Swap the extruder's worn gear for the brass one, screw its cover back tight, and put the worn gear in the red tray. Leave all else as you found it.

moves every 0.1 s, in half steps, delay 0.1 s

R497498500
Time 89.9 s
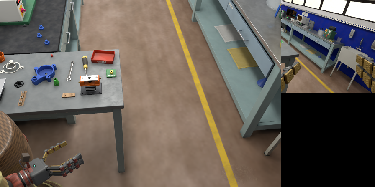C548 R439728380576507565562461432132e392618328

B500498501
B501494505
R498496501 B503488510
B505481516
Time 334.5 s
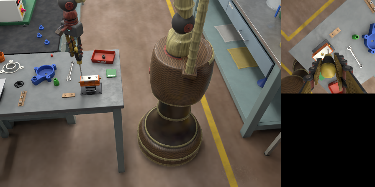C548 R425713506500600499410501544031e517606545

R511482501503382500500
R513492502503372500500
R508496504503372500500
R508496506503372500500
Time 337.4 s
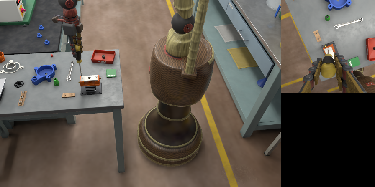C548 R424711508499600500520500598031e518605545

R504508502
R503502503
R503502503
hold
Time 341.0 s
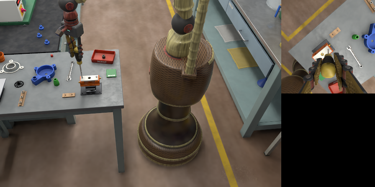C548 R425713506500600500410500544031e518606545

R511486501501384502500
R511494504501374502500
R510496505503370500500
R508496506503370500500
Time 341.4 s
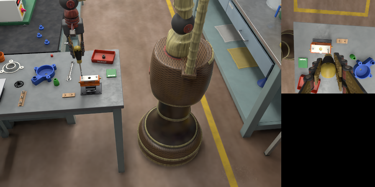C548 R427711506500600499406500466031e519605545

R508496506503370500500
R506494508503370500500
R505494509503370500500
R504496507503370500500
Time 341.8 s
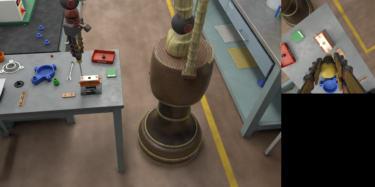C548 R428711507501600501468501405031e520604545

R502498509501370502500
R501496507501370502500
R499496508503370500500
R498496507503370500500
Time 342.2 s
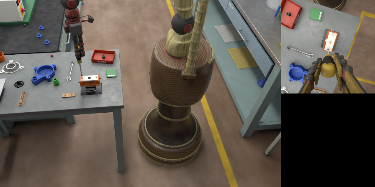C548 R428711508501600501554500416031e520604546

R497496505503370500500
R495496504501370502500
R495494504501370502500
R497496503501370502500
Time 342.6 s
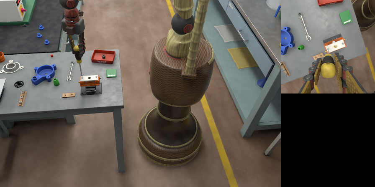C548 R426711509500600501599500490031e520604546

R496496501503370503500
R497500500503370503500
R497504497501372502500
R500512497503384500500
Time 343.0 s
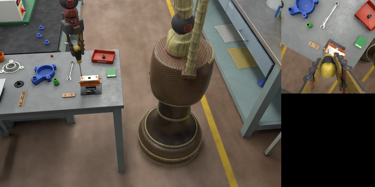C548 R425711509499600500570501571031e519604546

R500516497503408500500
R503512500500478500500
R504506505497554500500
R506506508496606501500
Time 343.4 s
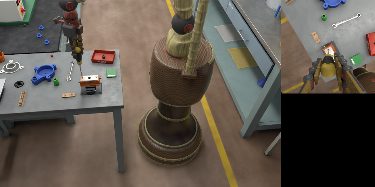C548 R425713508499600500536500593031e518605545

R508506506497624500500
R507506505497630500500
R508506504497632500500
R508506504497632500500
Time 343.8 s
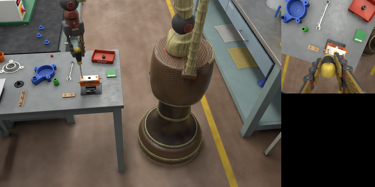C548 R426713509499600501593500536031e518605545

R510506502496632501500
R508506501496632501500
R510506499496632501500
R507504496497632500500
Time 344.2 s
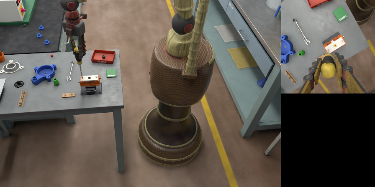C548 R427713509500600501587500450031e519605545

R507504496497632500500
R505504496497632500500
R505504496496632501500
R505504496496632501500
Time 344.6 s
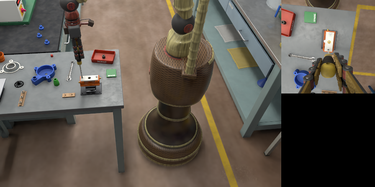C548 R427713508501600501516501401031e518605545

R502504496496632501500
R500504494497632500500
R499504496497632500500
R499504498497632500500
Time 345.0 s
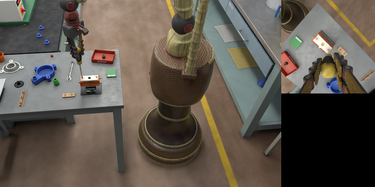C548 R427714506501600500433501426031e518605545

R499504498496632501500
R498504501496634501500
R498504501497630500500
R497504503497612500500
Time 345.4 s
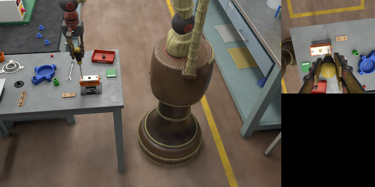C548 R426714506500600499400501506031e518605545

R498504501497588500500
R501504502498554501500
Re496516498
hold
